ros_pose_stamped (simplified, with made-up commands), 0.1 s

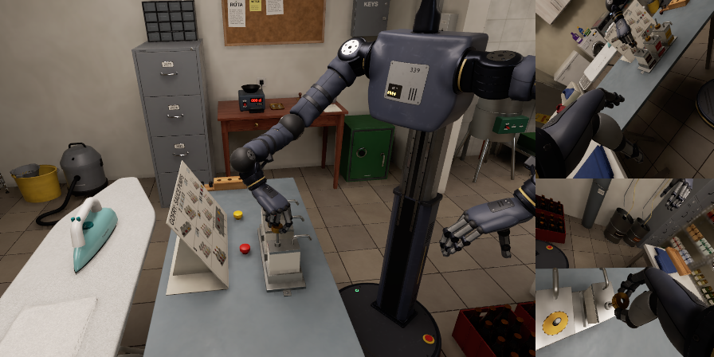R 560 -91 204, 0 1 -100, -25 97 1, 25, tips 15 25 124, 25 66 126, 7 66 125, -10 43 56, -22 42 51. L 420 381 327, 0 0 -100, -57 82 0, 96, tips 15 12 123, 21 -106 124, 4 -106 125, -13 -107 122, -28 -104 102. Base. Camera 1128 551 807, -57 -68 -46, -76 65 -2
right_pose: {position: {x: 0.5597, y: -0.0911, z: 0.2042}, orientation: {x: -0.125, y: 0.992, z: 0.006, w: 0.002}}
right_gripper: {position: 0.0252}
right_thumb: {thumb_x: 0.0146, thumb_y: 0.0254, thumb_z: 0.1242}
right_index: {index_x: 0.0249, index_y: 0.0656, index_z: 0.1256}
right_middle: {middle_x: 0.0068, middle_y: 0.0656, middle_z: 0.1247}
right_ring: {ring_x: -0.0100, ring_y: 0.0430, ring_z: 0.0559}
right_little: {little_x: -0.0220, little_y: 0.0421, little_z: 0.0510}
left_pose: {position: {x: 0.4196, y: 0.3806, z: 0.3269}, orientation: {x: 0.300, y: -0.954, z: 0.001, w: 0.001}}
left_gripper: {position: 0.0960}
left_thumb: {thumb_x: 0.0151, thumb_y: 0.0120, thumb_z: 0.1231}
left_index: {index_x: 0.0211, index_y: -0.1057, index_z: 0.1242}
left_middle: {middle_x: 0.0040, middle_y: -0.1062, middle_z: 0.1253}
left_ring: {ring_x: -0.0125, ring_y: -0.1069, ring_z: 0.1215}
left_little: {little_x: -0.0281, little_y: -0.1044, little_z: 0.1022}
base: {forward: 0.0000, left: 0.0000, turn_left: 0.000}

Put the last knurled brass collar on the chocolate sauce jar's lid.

right_pose: {position: {x: 0.5598, y: -0.0909, z: 0.1941}, orientation: {x: -0.125, y: 0.992, z: 0.006, w: 0.002}}
right_gripper: {position: 0.0103}
right_thumb: {thumb_x: 0.0191, thumb_y: 0.0536, thumb_z: 0.1150}
right_index: {index_x: 0.0218, index_y: 0.0490, index_z: 0.1198}
right_middle: {middle_x: 0.0062, middle_y: 0.0539, middle_z: 0.1198}
right_ring: {ring_x: -0.0101, ring_y: 0.0433, ring_z: 0.0557}
right_little: {little_x: -0.0214, little_y: 0.0413, little_z: 0.0509}
left_pose: {position: {x: 0.4197, y: 0.3805, z: 0.3269}, orientation: {x: 0.300, y: -0.954, z: 0.000, w: 0.001}}
